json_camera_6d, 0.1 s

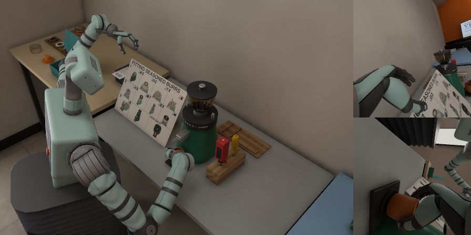R 5 170 1529, 38 5 92, -86 -33 38, 49, tips 13 8 105, 18 70 105, 3 70 105. L -229 -333 1635, 34 93 13, -93 32 18, 49, tips 13 -8 105, 18 -70 106, 3 -70 105. Base. Camera 1193, 1 -76 -66
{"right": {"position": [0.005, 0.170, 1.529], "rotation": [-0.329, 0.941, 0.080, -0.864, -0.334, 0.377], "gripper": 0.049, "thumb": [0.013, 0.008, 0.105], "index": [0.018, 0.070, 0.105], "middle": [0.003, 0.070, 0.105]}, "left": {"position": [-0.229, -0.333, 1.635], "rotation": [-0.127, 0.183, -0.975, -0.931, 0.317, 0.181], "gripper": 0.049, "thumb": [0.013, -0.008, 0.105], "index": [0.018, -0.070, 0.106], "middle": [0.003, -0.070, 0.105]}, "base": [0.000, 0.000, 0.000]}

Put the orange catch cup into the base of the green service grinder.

{"right": {"position": [0.004, 0.175, 1.532], "rotation": [-0.340, 0.938, 0.071, -0.864, -0.341, 0.370], "gripper": 0.034, "thumb": [0.013, 0.016, 0.105], "index": [0.017, 0.064, 0.105], "middle": [0.003, 0.068, 0.105]}, "left": {"position": [-0.229, -0.333, 1.635], "rotation": [-0.127, 0.184, -0.975, -0.931, 0.316, 0.181], "gripper": 0.049, "thumb": [0.013, -0.008, 0.105], "index": [0.018, -0.070, 0.106], "middle": [0.003, -0.070, 0.105]}, "base": [0.000, 0.000, 0.000]}
